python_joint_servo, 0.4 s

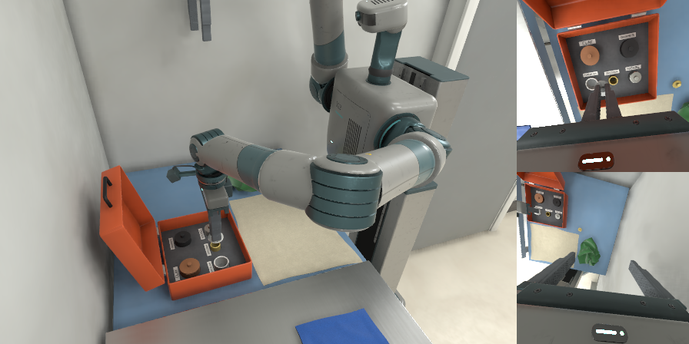R joints 166 -17 146 82 22 95 146, 503 -277 514, 0 0 -100, 9 -100 0, 128. L joints 111 34 -111 108 -76 76 -110, 571 152 112, 1 -1 -100, 1 -100 1, 11. Torso joints 656. Base. Camera 673 789 749, -26 -78 -57, -95 31 2
right.servo_j([2.891, -0.302, 2.556, 1.427, 0.391, 1.652, 2.552])
right.gripper.move(0.128)
left.servo_j([1.937, 0.585, -1.933, 1.892, -1.331, 1.328, -1.911])
left.gripper.move(0.011)
torso.move(0.656)
base.move(0.000, 0.000, 0.000)

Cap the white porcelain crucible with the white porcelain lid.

right.servo_j([2.890, -0.302, 2.556, 1.429, 0.391, 1.650, 2.552])
left.servo_j([1.898, 0.655, -1.974, 1.928, -1.396, 1.298, -1.939])
left.gripper.move(0.008)
